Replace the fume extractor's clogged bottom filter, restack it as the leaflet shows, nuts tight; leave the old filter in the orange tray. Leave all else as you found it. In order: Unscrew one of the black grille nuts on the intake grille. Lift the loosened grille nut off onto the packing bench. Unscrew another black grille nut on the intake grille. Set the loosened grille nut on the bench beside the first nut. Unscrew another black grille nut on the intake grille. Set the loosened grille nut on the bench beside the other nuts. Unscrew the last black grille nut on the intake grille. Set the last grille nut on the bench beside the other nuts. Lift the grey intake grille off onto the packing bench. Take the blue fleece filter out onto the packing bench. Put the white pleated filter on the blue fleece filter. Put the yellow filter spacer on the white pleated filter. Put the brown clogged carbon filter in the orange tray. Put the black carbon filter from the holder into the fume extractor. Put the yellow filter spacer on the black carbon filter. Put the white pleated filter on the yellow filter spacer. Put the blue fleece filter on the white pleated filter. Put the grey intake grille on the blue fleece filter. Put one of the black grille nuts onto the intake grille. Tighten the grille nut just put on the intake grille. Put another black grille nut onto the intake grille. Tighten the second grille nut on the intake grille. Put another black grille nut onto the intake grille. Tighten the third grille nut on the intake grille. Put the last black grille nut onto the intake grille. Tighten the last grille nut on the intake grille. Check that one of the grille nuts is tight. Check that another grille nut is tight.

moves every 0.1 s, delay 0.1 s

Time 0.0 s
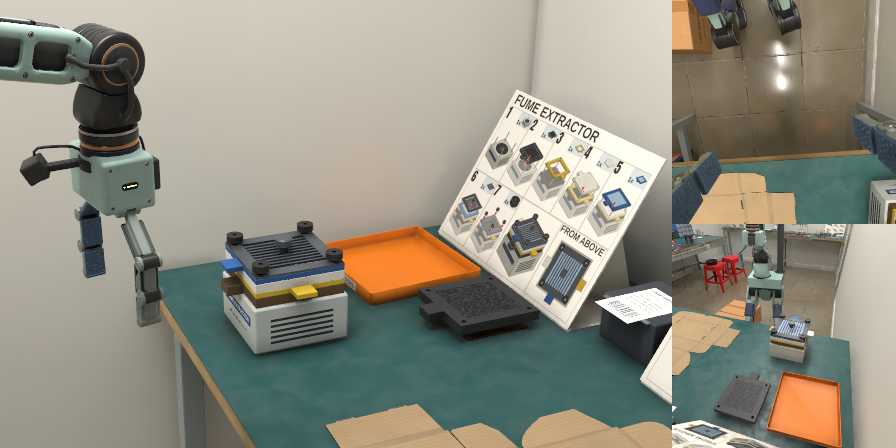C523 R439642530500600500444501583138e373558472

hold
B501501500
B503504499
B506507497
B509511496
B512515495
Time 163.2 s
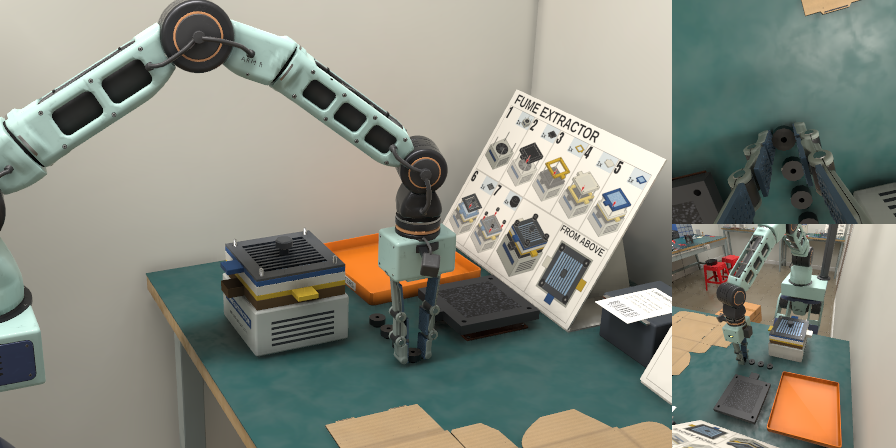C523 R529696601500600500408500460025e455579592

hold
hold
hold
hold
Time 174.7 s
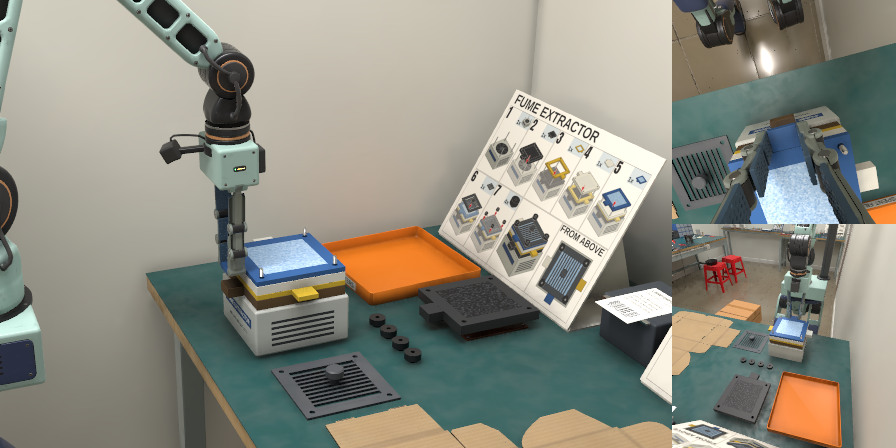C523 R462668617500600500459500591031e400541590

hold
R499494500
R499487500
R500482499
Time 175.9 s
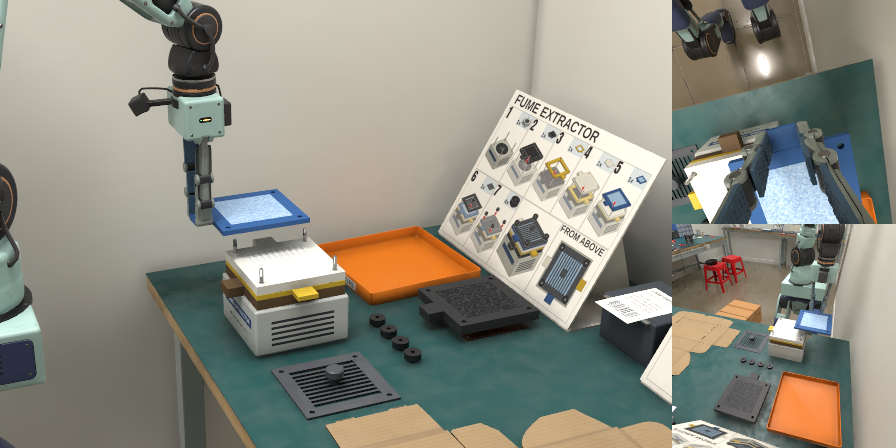C523 R447657639501600499459501591031e393539588

R472521542
R479534533
R486546522e502515536
R493554511
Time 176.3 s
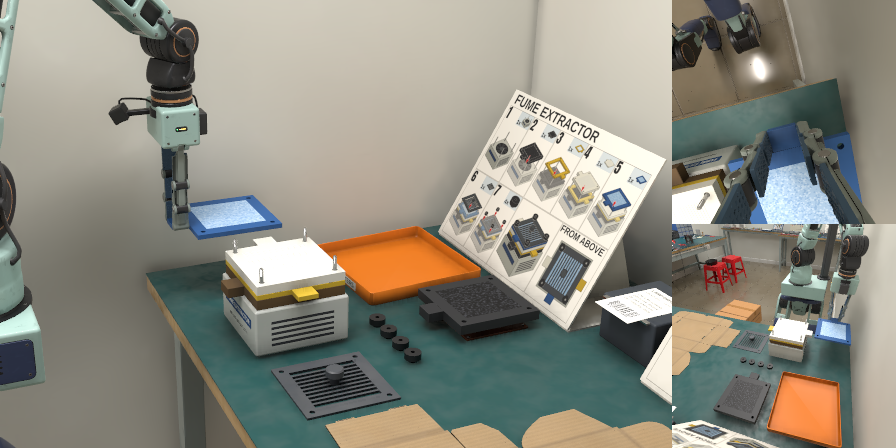C523 R436668656499600499460500592031e393543600

R498555503501500499500
R502550499
R502541499
R501527499
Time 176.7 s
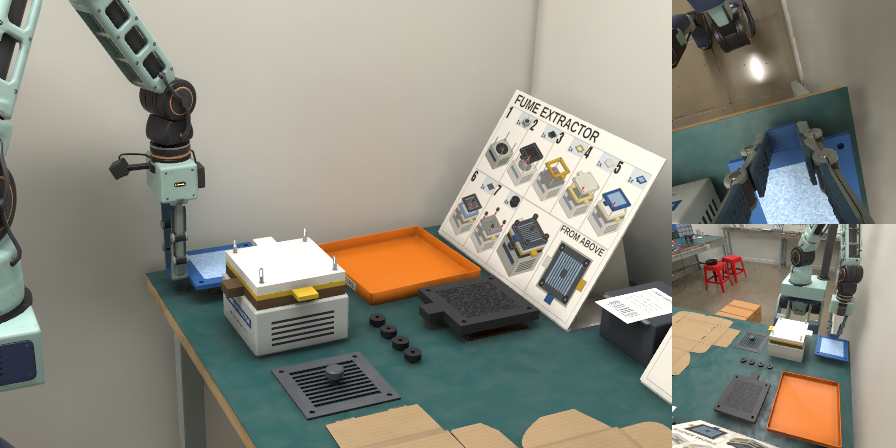C523 R435691657500600500460500592031e397551616

R501514499
hold
R500502499
hold
hold
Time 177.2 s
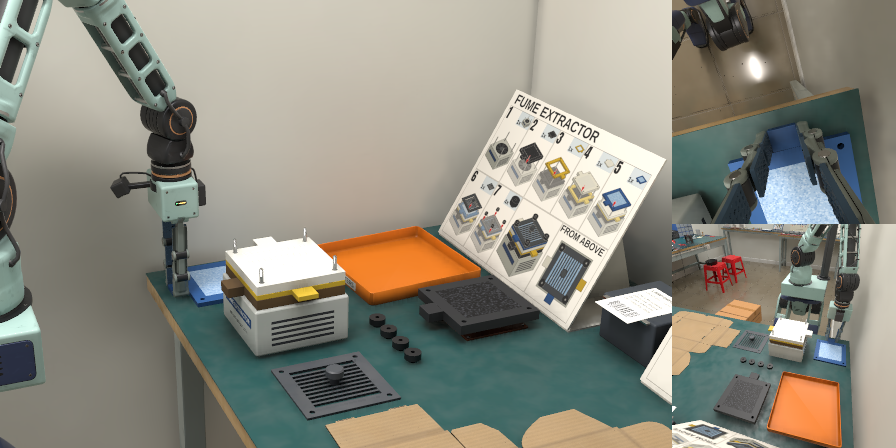C523 R435697657500600500460500592031e400555620

R500500500
hold
hold
hold
R500500500500500500521
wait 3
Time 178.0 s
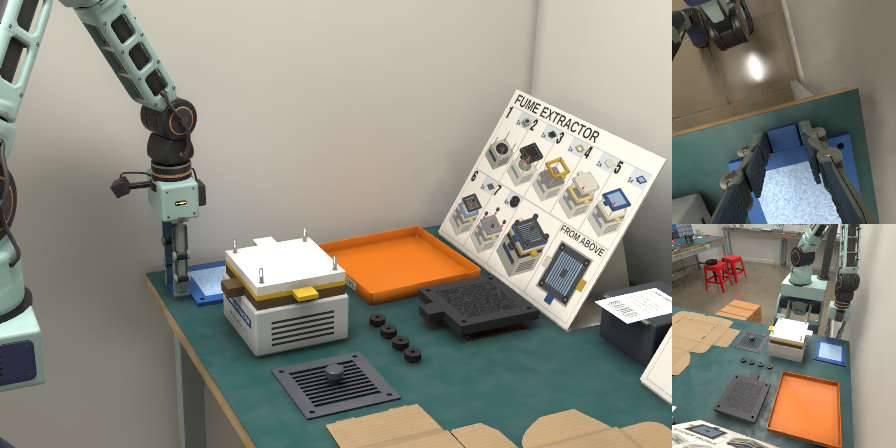C523 R435697657500600500460500592042e400555620

hold
hold
R500498500
R500492500
R502483499500506500500
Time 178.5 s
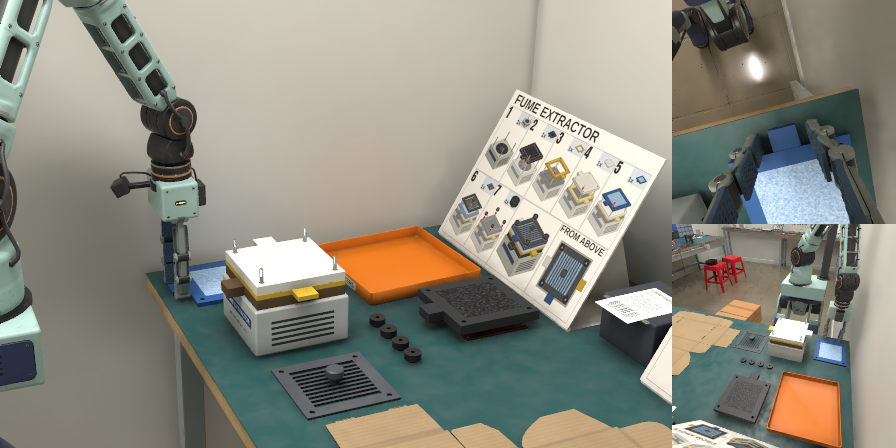C523 R435696657500600500460500592052e400555620

R507470497500519500500
R516459495500532500500
R527457491500543501500
R536461487500549501500
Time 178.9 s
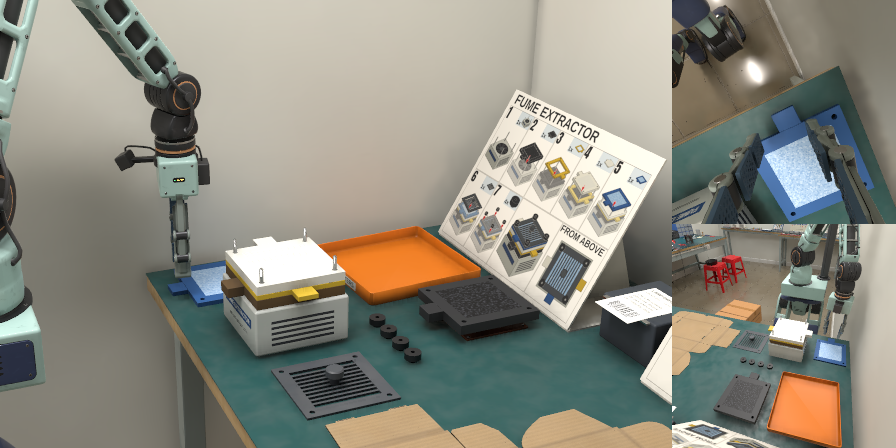C523 R439684656500600501486499599052e395549613

R543464486500552500500
R546468485499552500500
R547471484499552501500
R544477485500545501500e508507511
